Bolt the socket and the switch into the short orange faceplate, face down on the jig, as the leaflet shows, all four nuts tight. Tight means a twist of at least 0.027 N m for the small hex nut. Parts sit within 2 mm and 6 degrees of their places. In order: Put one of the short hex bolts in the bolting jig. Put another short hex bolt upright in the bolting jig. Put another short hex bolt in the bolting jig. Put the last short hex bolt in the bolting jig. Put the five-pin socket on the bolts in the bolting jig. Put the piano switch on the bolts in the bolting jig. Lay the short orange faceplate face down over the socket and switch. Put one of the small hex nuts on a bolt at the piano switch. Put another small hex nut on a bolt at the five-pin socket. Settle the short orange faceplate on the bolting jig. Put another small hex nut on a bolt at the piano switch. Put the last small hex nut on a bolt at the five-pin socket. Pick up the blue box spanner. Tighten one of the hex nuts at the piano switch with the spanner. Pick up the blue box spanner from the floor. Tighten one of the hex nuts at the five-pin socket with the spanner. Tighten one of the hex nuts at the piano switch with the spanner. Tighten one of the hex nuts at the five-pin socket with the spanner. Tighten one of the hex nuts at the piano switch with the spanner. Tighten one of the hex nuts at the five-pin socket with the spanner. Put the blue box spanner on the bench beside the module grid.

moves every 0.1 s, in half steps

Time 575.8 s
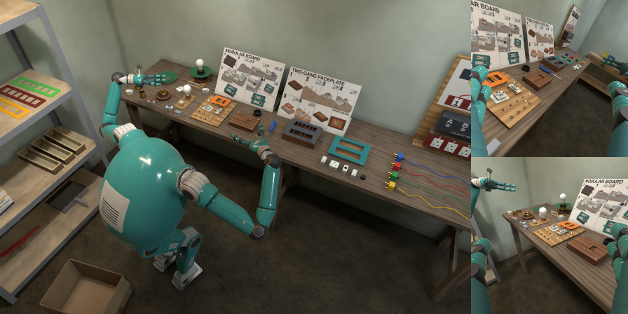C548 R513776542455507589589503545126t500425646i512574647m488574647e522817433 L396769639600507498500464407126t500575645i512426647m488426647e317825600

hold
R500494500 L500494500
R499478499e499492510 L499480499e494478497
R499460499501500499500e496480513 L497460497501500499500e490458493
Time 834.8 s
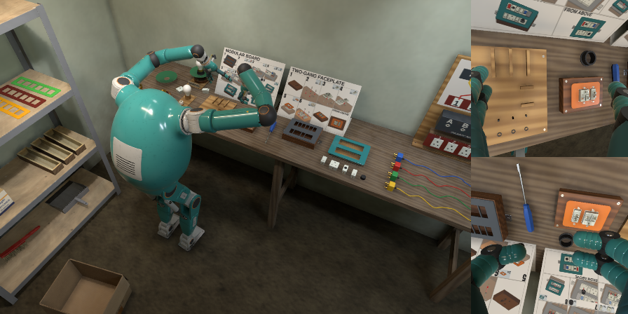C548 R523781605521596517408514536046t500468630i512531630m488530631e532735524 L478787668545588513582465454126t500575645i512426647m488426647e385762678

R525460471508518500500 L563534460492482528500e621540428
R516472480507512498500 L543524469495486520500e578514447
R507488490504508501500 L524516487497492511500e539504471
R501494499 Le514500488
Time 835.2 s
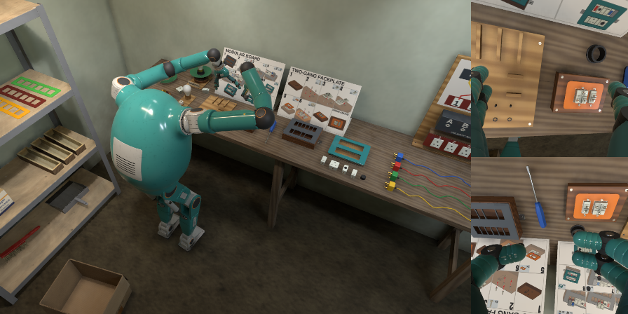C548 R527775600523595520412511546046t500468630i512531630m488530631e528732516 L487793661528595512591478464126t500575645i512426647m488426647e404768666

hold
hold
hold
hold
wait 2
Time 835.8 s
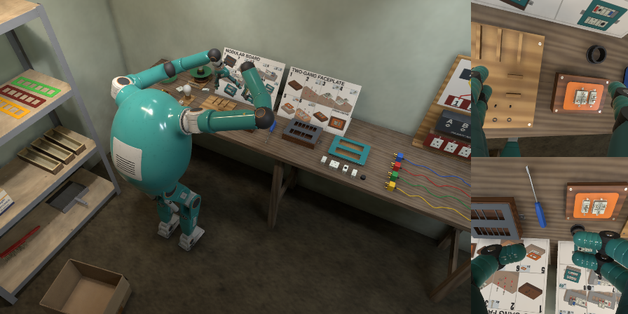C548 R527774600522595520412511547046t500468630i512531630m488530631e528732516 L487793661528595512591478464126t500575645i512426647m488426647e404768666

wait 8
B500498500
B500494500
R501500499 L501500499 B500490500
B501486500
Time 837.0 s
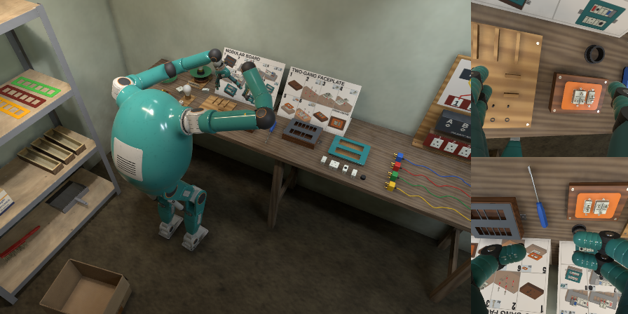C548 R529774599523595520412511547046t500468630i512531630m488530631e530732515 L489793660528595512591477464126t500575645i512426647m488426647e406768664

B501483500
B501479500
B501476500
B501473500
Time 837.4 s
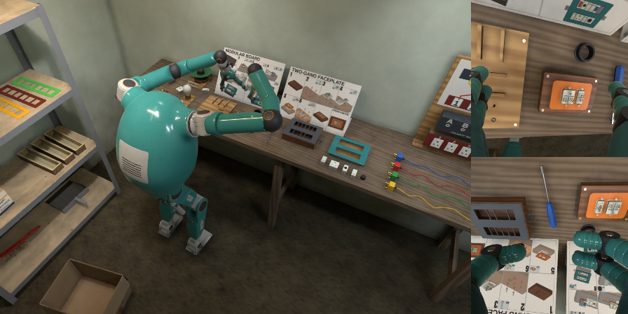C548 R537774595523595520412511547046t500468630i512531630m488530631e538732511 L497793656528595512591478464126t500575645i512426647m488426647e414768660

B501470500
B501468499
B501466499
B501464500
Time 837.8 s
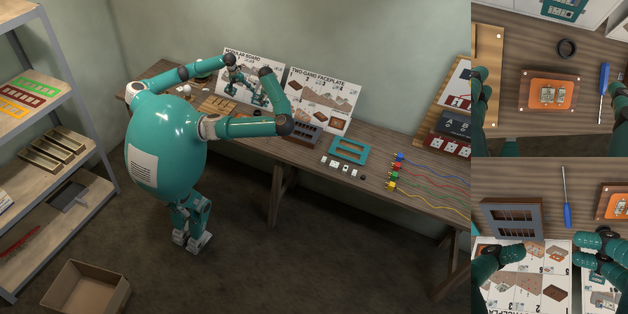C548 R547774589522595520412511547046t500468630i512531630m488530631e550732504 L508793650528595512591478464126t500575645i512426647m488426647e426768654

B501463500
B502462500
B502462500
B501462500
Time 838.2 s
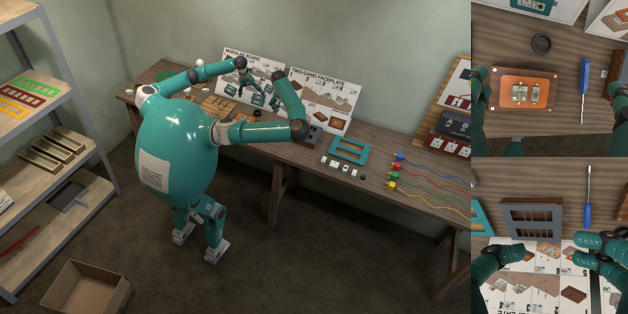C548 R563774580522595520412511547046t500468630i512531630m488530631e565732496 L524793641528595512591478464126t500575645i512426647m488426647e441768646

B501463500
B501464500
B501465499
B502466499
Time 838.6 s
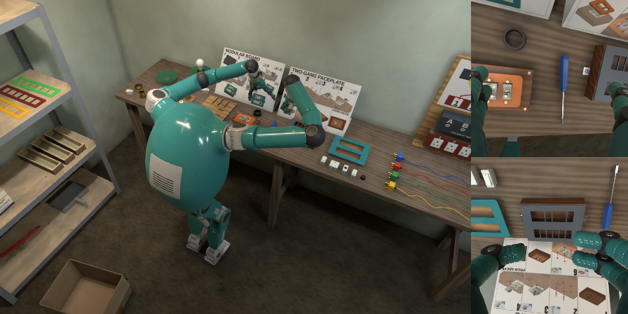C548 R576774573522595520412511547046t500468630i512531630m488530631e579732488 L536793634528595512591478464126t500575645i512426647m488426647e455768638

B502469500
B501471500
B501474500
B501477500
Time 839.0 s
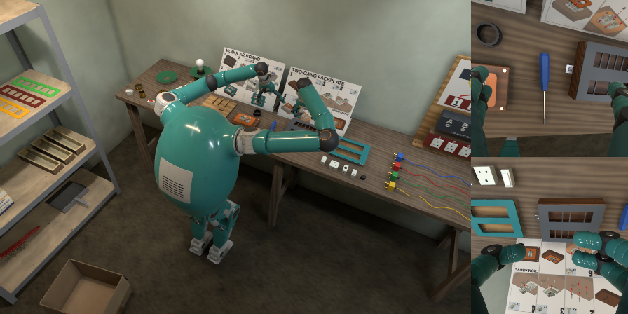C548 R589774565522595520412511547046t500468630i512531630m488530631e590732482 L549793627528595512591478464126t500575645i512426647m488426647e466768632

B500481500
B500484500
B501488500
B501492500
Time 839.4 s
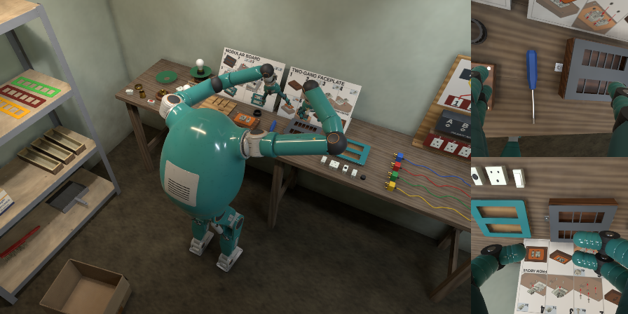C548 R595774562522595520412511547046t500468630i512531630m488530631e596732478 L556793623528595512591478464126t500575645i512426647m488426647e472768628

hold
hold
hold
hold
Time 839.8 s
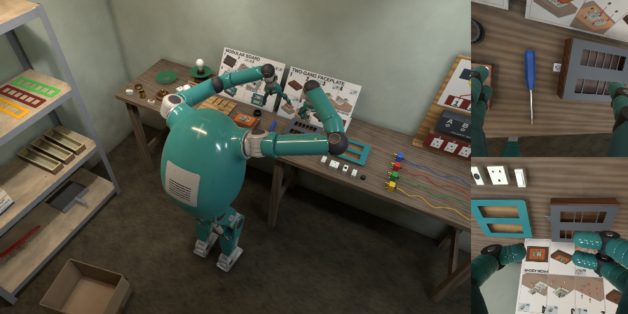C548 R596774562522595520412511547046t500468630i512531630m488530631e597732478 L556793623528595512591478464126t500575645i512426647m488426647e473768628

hold
hold
hold
L500502500t500499500
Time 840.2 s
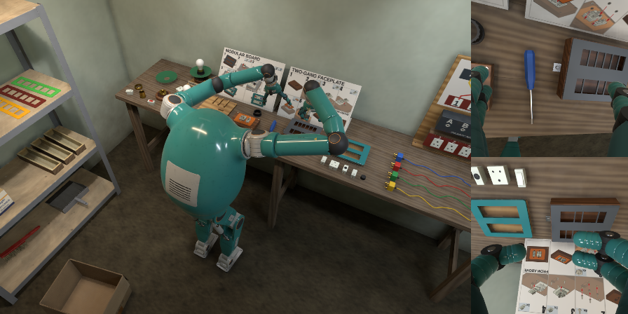C548 R596774562522595520412511547046t500468630i512531630m488530631e597732478 L556793623528595512591478464126t500575645i512426647m488426647e473768628

L499510499499500504500t500490500i500509500m500509500
L496522496496500510500t500488500i500512500m500512500
L494542492492498520500t500489500
L490562490488496527500t500492500i500509499m500509499
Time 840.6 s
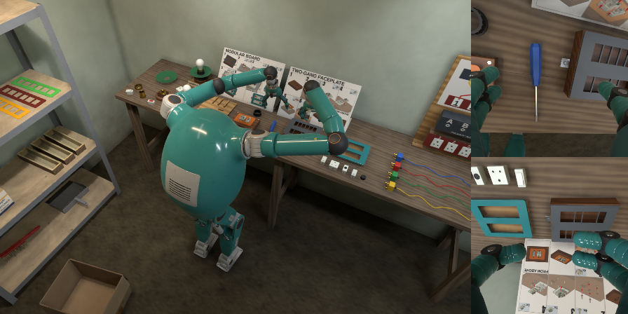C548 R596774562522595520412511547046t500468630i512531630m488530631e597732478 L555800622518598508593486466107t500562646i512438647m488438647e475769626

L490574490488498530500t500494499i500510499m500510499
L491578492489498526500t500494500i500511500m500511500
L496578493492498517500t500494500i500512500m500512500
L497572494497500509500t500493500i500512500m500512500
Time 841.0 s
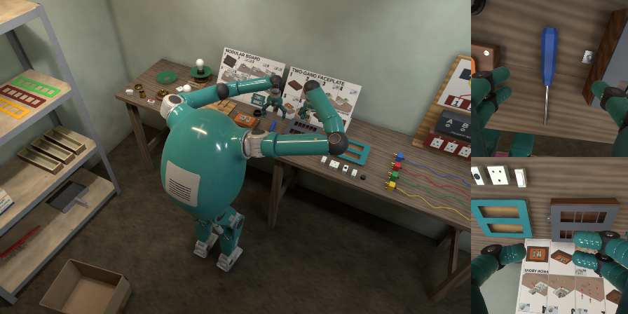C548 R596774562522595520412511547046t500468630i512531630m488530631e597732478 L553817620501600500595499468087t500555646i512451647m488451647e480773620

L499552499500500503500t500493500i500512500m500512500
L500530500t500492500i500512500m500512500
L500514500500500500500t500492500i500510500m500510500
Lt500491500i500505500m500505500
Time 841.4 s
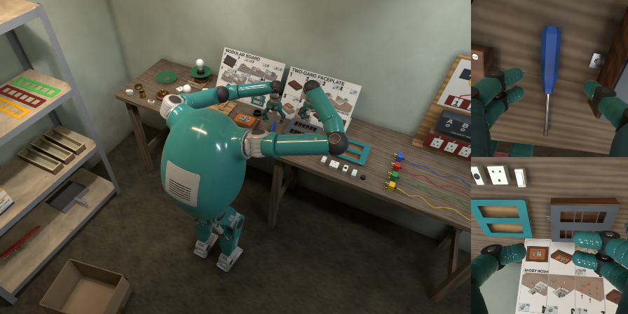C548 R596774562522595520412511547046t500468630i512531630m488530631e597732478 L553823619501600500595500468064t500546646i512464647m488464647e480777619

Lt500491500i500504500m500504500
Lt500490500
Lt500497499i500504499m500504499
Lt500488498i500511498m500511498
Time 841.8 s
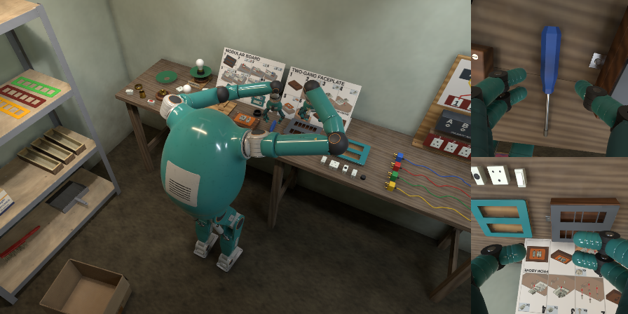C548 R596774562522595520412511547046t500468630i512531630m488530631e597732478 L553823619501600500595500467053t500537645i512467647m488467647e480777619

L500508503t500495500i500503500m500503500
L500526503
L499542501t500500501e496514499
L500546500
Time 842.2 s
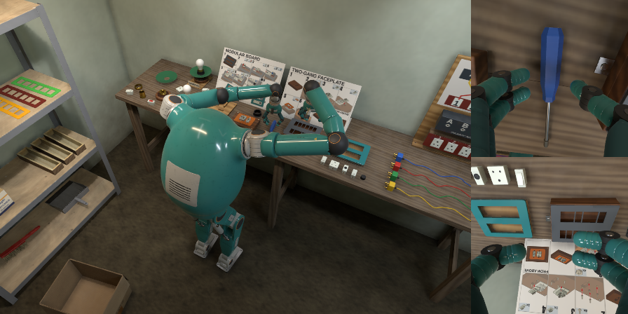C548 R596774562522595520412511547046t500468630i512531630m488530631e597732478 L553829620500600500595500468044t500532645i512471646m488471646e479779619

L501538501t500499500
L500530500
L500520500
L501512499
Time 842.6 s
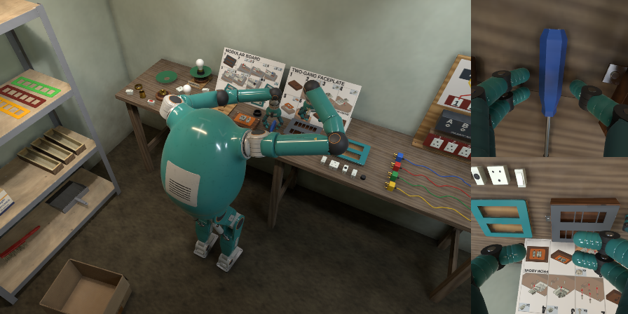C548 R596774562522595520412511547046t500468630i512531630m488530631e597732478 L553835620500600500595500468044t500531645i512470647m488470647e479782618

L501506499
hold
L499502501
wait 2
L500500500
L500498500t500496500i500504500m500503500
Lt500495500i500505500m500504500
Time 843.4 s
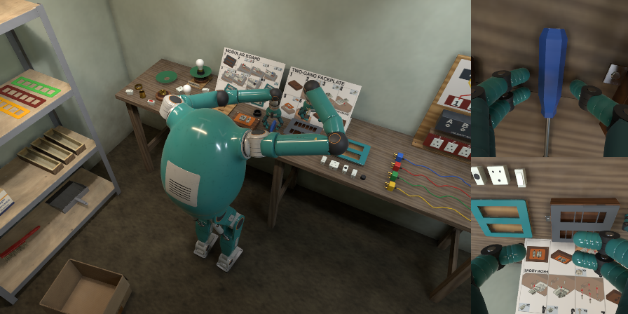C548 R596774562522595520412511547046t500468630i512531630m488530631e597732478 L553836620500600500595500468043t500531645i512470647m488471646e479783618

Lt500495500m500505500
Lt500495500i500505500m500504500
Lt500495500i500505500m500504500
Lt500495500i500505500m500504500
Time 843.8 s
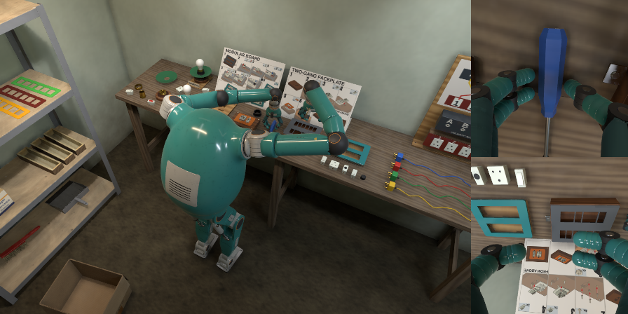C548 R596774562522595520412511547046t500468630i512531630m488530631e597732478 L553836620500600500595500468030t500524645i512477646m488476646e479783618

Lt500495500i500505500m500504500
Lt500495500i500505500m500504500
Lt500500501i500505500m500504500
Lt500501500i500499500m500504500
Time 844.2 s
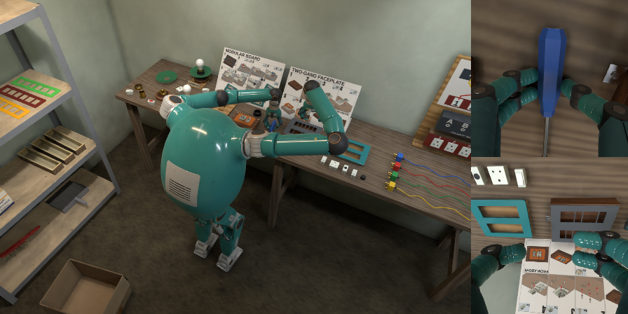C548 R596774562522595520412511547046t500468630i512531630m488530631e597732478 L553836620500600500595500468023t500521646i512481647m488480647e479783618

Lt500492497i500506498m500505499
Lt500482493i500511496m500509497
Lt500476490i500517494m500514495
Lt500478491m500515494
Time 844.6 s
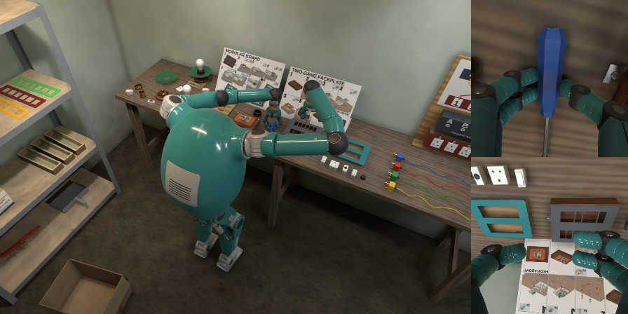C548 R596774562522595520412511547046t500468630i512531630m488530631e597732478 L553836620500600500595500468020t500519645i512481647m488481647e479783618

Li500518494m500516494
hold
hold
L500492500
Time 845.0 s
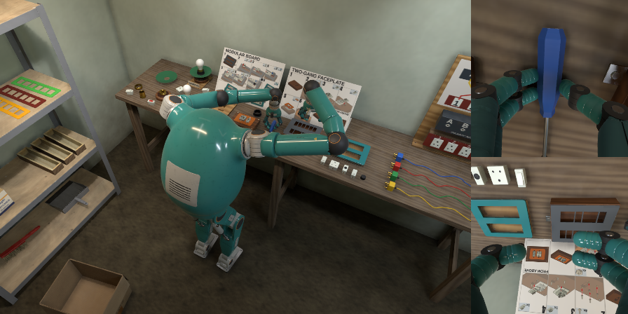C548 R596774562522595520412511547046t500468630i512531630m488530631e597732478 L553836620500600500595500468020t500518645i512481647m488481646e479783618

L500482500
L500472500
L500464500
L500454500
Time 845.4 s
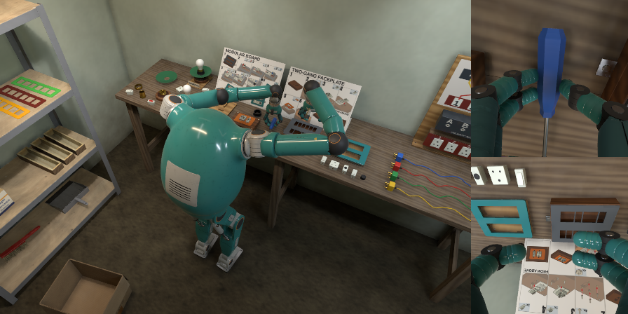C548 R596774562522595520412511547046t500468630i512531630m488530631e597732478 L553829620501600500595500468020t500518645i512481647m488481646e479780618

L499450501
L500468500
L500490500
hold
hold
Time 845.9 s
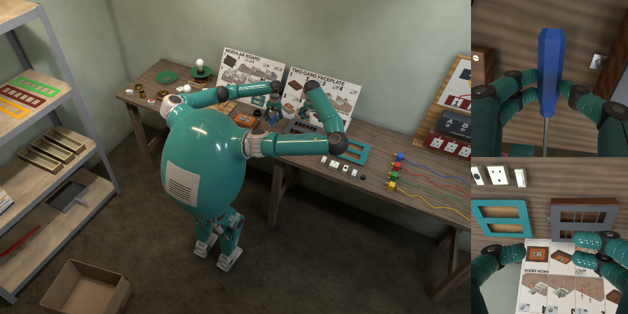C548 R596774562522595520412511547046t500468630i512531630m488530631e597732478 L553823620501600500595499467020t500518645i512481647m488481646e479777619

Rm500501500
Rt500495505i500505505m500506505
Rt500482514i500519514m500519513
Rt500469516i500533516m500533515
Rt500464510i500536510m500536510
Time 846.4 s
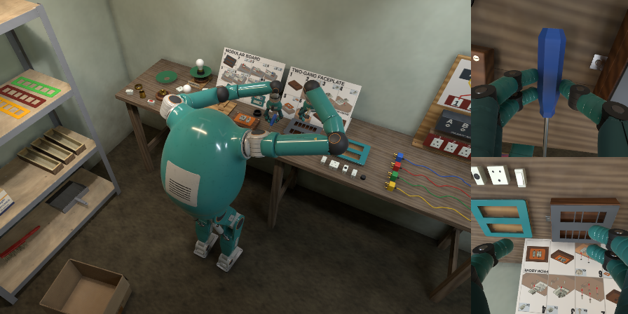C548 R596774562522595520412511547081t500452643i512549644m488549643e597732478 L553823620501600500595500468020t500518645i512481647m488481646e479777619

hold
Rt500486499i500512500
Rm500503500
hold
Rt500505500i500495500m500495500 L500496500
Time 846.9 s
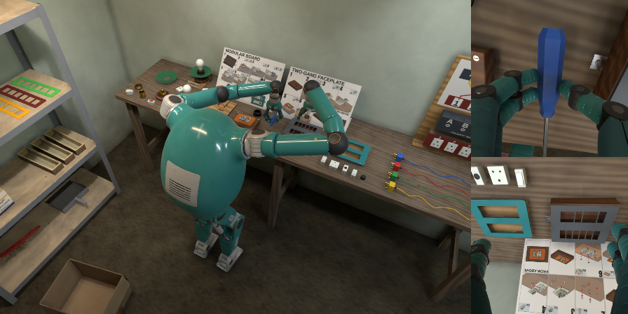C548 R596774562522595520412511547126t500425645i512574647m488574647e597732478 L553823620501600500595500468020t500518645i512481647m488481646e479777619

Rt500513500i500488500m500488500 L500484500
Ri500489500m500489500 L500466500
Rt500510499i500489499m500489499 L499436501
Rt500507500i500489500m500489500 L494408503501502499500e499450516
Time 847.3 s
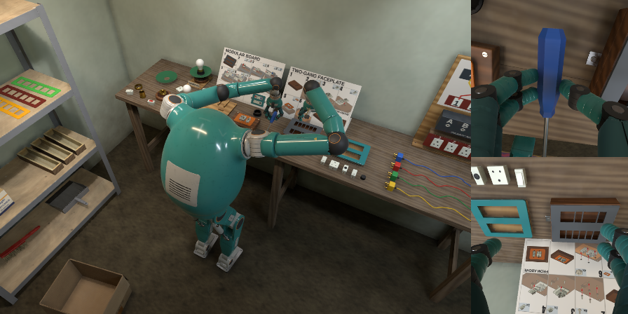C548 R596774562522595520412511547109t500437646i512563647m488562647e597732478 L553818620501600500595499467020t500518645i512481647m488481646e480774620

Rt500505500i500489500m500489500 L480392503503512491500e481452532
R499500501t500505500i500488500m500488500 L463390507504522482500e455456551
R488494510t500506500i500489500m500488500 L444402516508532472500e417456573
R472488520t500507500i500489500m500488500 L427422519512540467500e389468579
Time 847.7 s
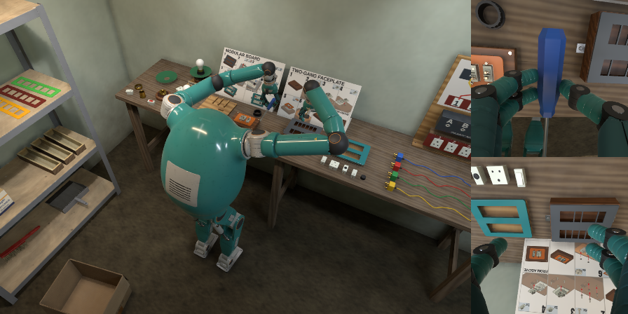C548 R596774562522595520412511547088t500444646i512549647m488549647e597732479 L548795621511599503590491457020t500518645i512482647m488481646e470763631

R447478541t500508500i500488500m500488500 L417446518516544466500e379496570
R425468558t500509500i500488500m500488500 L418462516519546463500
R410464572499498501500t500509500i500490500m500495500 L421476519519546463500
R404464577497496506500t500509500i500495500m500495500e504494641 L420482520519544463500
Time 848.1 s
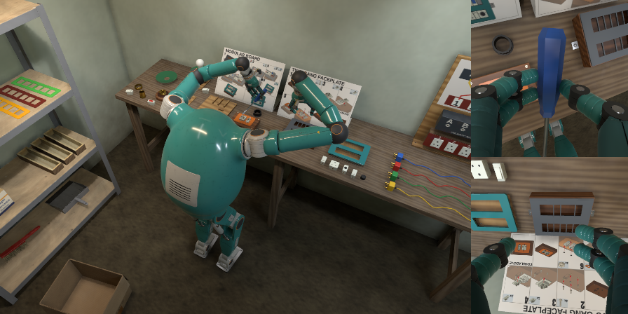C548 R583769572522595520412511547065t500453646i512536647m488535647e602735501 L531783625540591508566478428020t500518645i512482647m488481646e443766643

R400470579496494510500t500509500i500496500m500497500e485472629 L420488520519542463500e360560511
R397474579496490513500t500503500i500499500m500499500e470456612 L420492520519542460500
R400480579495488517500t500507499i500493499m500493499e464468607 L423502520519540460500
R400482579495484520500t500503500i500499500m500498500e460484606 L424502522522536460500
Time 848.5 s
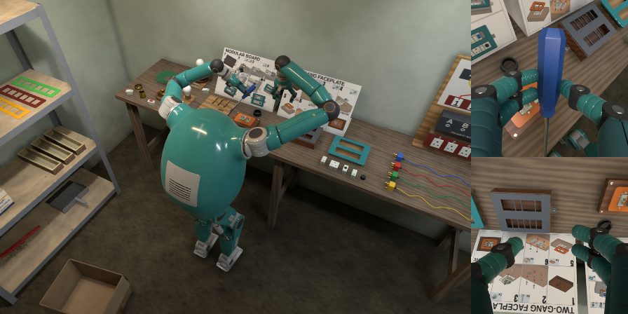C548 R560763589514597518409505541054t500462646i512532647m488532647e597728527 L514781629566575504533476409020t500518645i512482647m488481646e411779642

R400488582493482521500t500505500m500499500e457498603 L426508520522534460500
R400490582494480524500t500506499i500498499m500497499e451504597 L427510519523534458500e368568424
R400492582495480526500t500503500i500501500m500501500e447508590 L430512519523528458500e392572414
R402492580496480527500e441510585 L437514517520522461500e419570414
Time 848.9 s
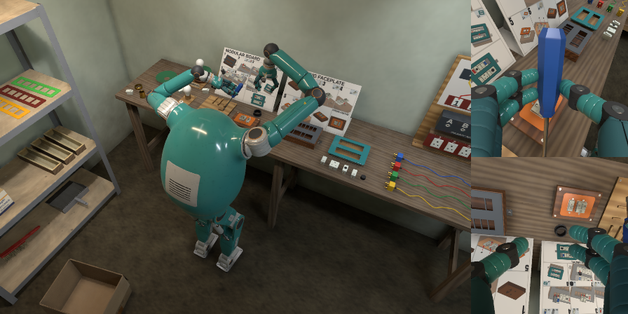C548 R535760609492599512404489527043t500468645i512529646m488529646e586728549 L497782633588548494499490401020t500518645i512482647m488481646e382793627

R402492580498480528500e437512581 L454510514515516473500
R402492580499482527500e431514575 L472506509511508483500
R407494577501484525500i500501500e429510565 L489504506505504491500
R415494569501484523500
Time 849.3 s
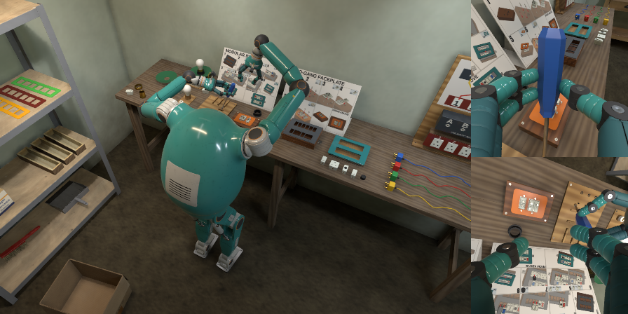C548 R513758626471595507406470514045t500468645i512530647m488530647e570731566 L490783635593535491490499400020t500518645i512482647m488481646e376801616

R439496550500488517500
R463498531502492510500
R485498513
R497500503501500501500
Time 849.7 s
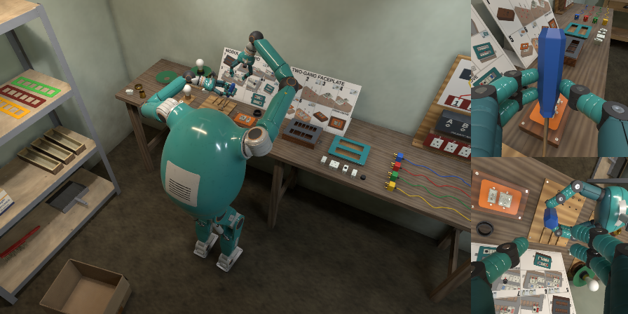C548 R503757633463593505408462508046t500468645i512531647m488530647e561732572 L490783635593535490490499401020t500518645i512482647m488481646e376801616

hold
hold
hold
R497506500t500501500i500499500m500499500
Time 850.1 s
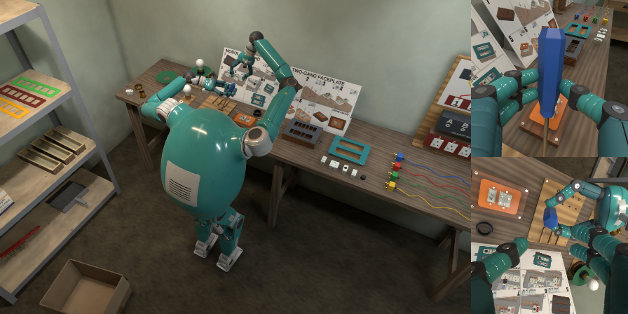C548 R503757633462593505408462508046t500468645i512531647m488530647e561732572 L490783635593535490490499401020t500518645i512482647m488481646e376801616

R494514500t500508498i500494499m500494499
R489526500499500499500t500503500i500497500m500497500
R484538499t500507499i500495499m500495499
R482544499499500499500t500516496i500487497m500487497
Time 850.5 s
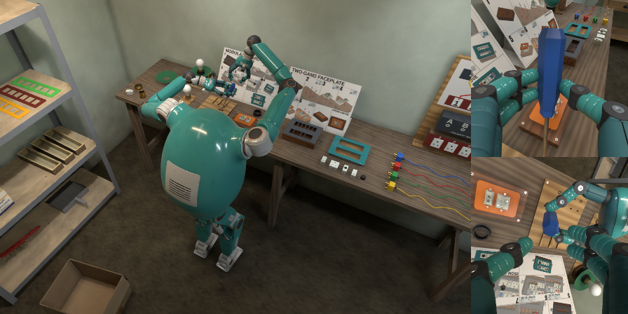C548 R501763633463593505408463508037t500473645i512527646m488527646e562735573 L490783635593535490490499401020t500518645i512482647m488481646e376801616

R480548500t500503500i500497500m500497500
R480546500t500496501i500502501m500502501
R482542502t500491503
R487530502m500504501
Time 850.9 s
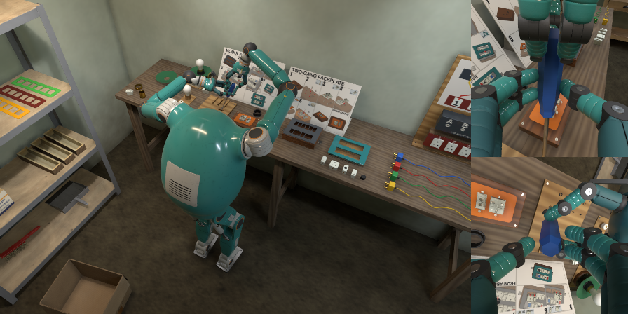C548 R496774633463593504407463508034t500474645i512525646m488525646e561741574 L490783635593535490490499401020t500518645i512482647m488481646e376801616

R493518502
R499508501 Lt500480492i500518493m500517494
R500504500
hold
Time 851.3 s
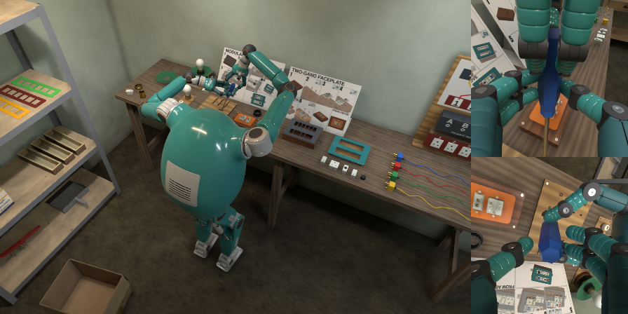C548 R496775634463593504407463508035t500473646i512526646m488526646e561742574 L490783635593535490490499401020t500519646i512482646m488482646e376801616

hold
hold
Rt500506500i500496500m500495500
hold
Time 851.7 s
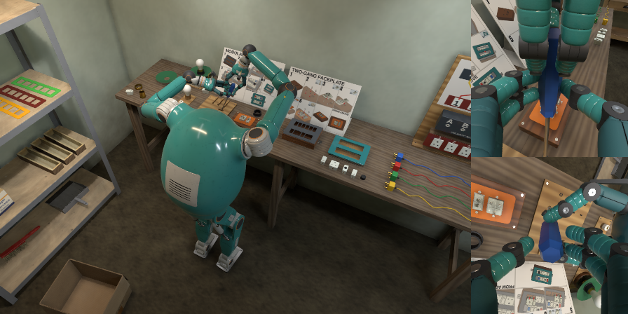C548 R496775634463593504407463508031t500476646i512524646m488524647e561742574 L490783635593535490490499401019t500519646i512483646m488483646e376801616

Ri500495500m500495500
Rt500506500i500496500m500495500
Rt500505500i500496500m500495500
Rt500505500i500496500m500495500
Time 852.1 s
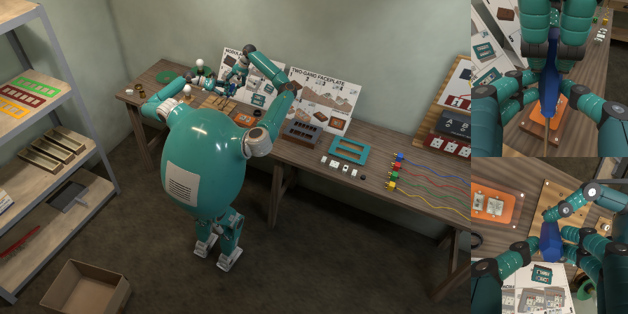C548 R496775634463593504407463508020t500482646i512520646m488518647e561742574 L490783635593535490490499401019t500519646i512483646m488483646e376801616

Rt500506500i500496500m500495500
Rt500501500i500501500m500495500
Rm500495500 Lt500478490i500515494m500514494
Rt500503499i500499500m500499500
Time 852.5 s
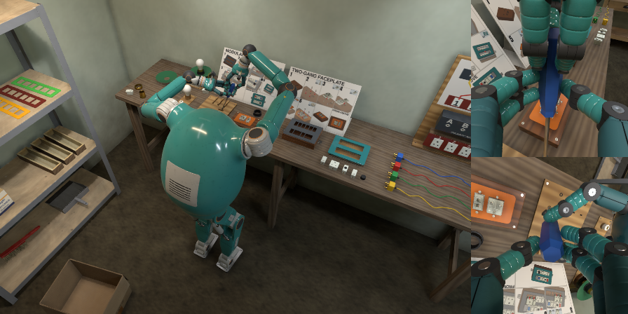C548 R496775634463593504407463509017t500483646i512520647m488514647e561742574 L490783635593535490490499401019t500519646i512483646m488483646e376801616

Rt500509497i500494499m500497499
Rt500513495i500491497m500495497
Rt500510496i500493497
Rt500510496i500492497m500494497
hold
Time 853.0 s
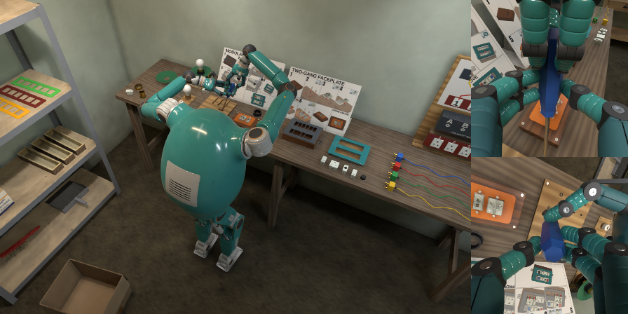C548 R496775634463593504407463509014t500486645i512519646m488513646e561742574 L490783635593535490490499401019t500519646i512483646m488483645e376801616

Rt500510496i500491498m500494498 Lt500489496i500507498m500507498
Lt500499500i500501500m500501500
Lt500502500i500499500m500499500
Rt500511496i500490497m500493498 Lt500502500i500497500m500497500
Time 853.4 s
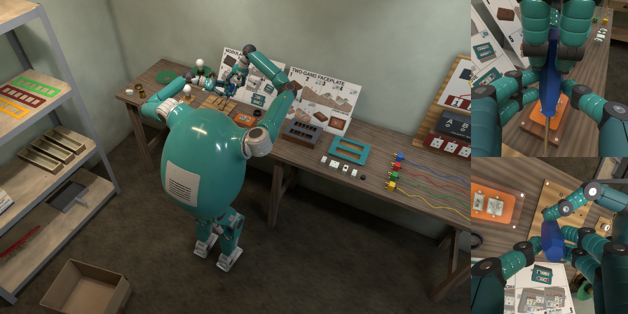C548 R496775634463593504407463509014t500486645i512519647m488513646e561742574 L490783635593535490490499401022t500522646i512483646m488482646e376801616

Lt500503500i500496500m500496500
Lt500508499i500492500m500491500
Rm500493497 Lt500512499i500487500m500488500
Rt500511495i500489496
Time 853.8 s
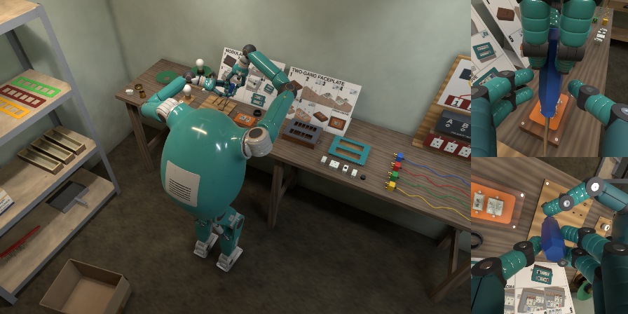C548 R496775634463593504407463508013t500486646i512519647m488513646e561742574 L490783635593535490490499401041t500531646i512473646m488472646e376801616

Rt500512495 Li500492501m500493501
Lt500502500
Rm500492497
hold
Ri500488496
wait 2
L489496500
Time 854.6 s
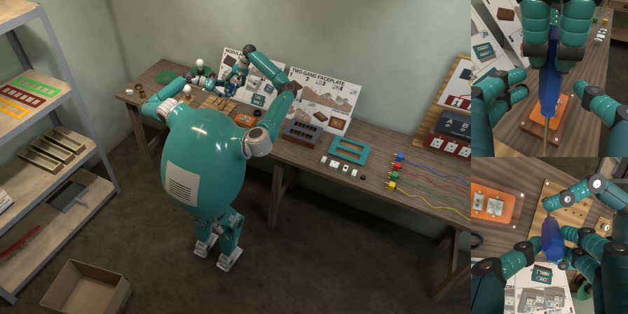C548 R496775634463593504407463508013t500486645i512519647m488513646e561742574 L490783635593535490490499401050t500535645i512467647m488467647e376801616

R501498499 L477494501
R508498494498500496500e504486496 L473508494
R517496488498500490500 L480526486503500500500
R531492477498500482500 L507546479
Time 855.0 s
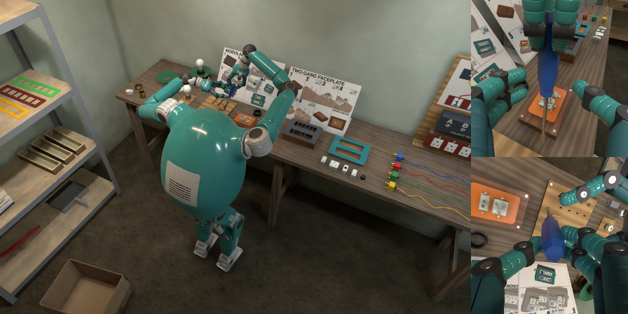C548 R497775633466594504407465509013t500486645i512519647m488513646e562740574 L485784634593535490490499401050t500535645i512467647m488467647e372802612

R543490466497500475500 L538562472
R556492462496502469500 L554570469
R557496460496502469500 L559570470
R550510465496500472500 L560568474
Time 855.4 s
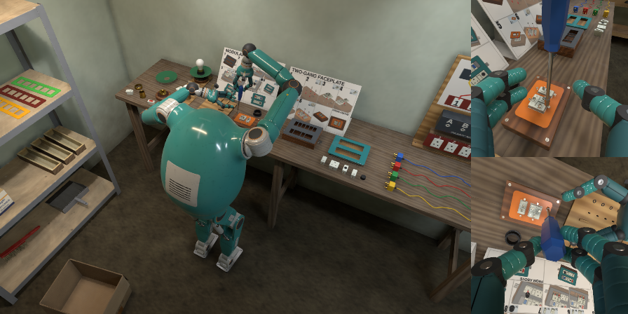C548 R508773626485599502402484510013t500486645i512519647m488513646e566734570 L493798628593535491490500401050t500535645i512467647m488467647e377810609

R540524472497500477500 L565566479501502499500
R522526485498500487500 L568558484
R507522496498500496500 L562550490
R500512500 L545536493
